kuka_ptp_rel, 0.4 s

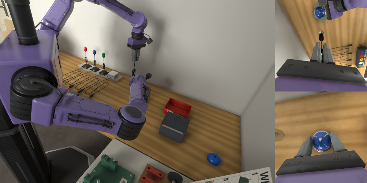R joints 74 24 89 91 40 55 19, 583 53 33, 46 45 -76, 69 -72 0, 55. L joints 150 6 23 88 4 -79 152, 531 140 245, 0 0 -100, -97 -26 0, 10. Torso joints 666. Base. Camera 193 -675 627, 35 74 -57, 93 -35 11

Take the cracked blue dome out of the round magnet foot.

R: PTP_REL {A1 3.71, A2 1.52, A3 0.92, A4 3.07, A5 1.76, A6 3.71, A7 0.02}
R: GRIP(45.2)
L: GRIP(0.0)
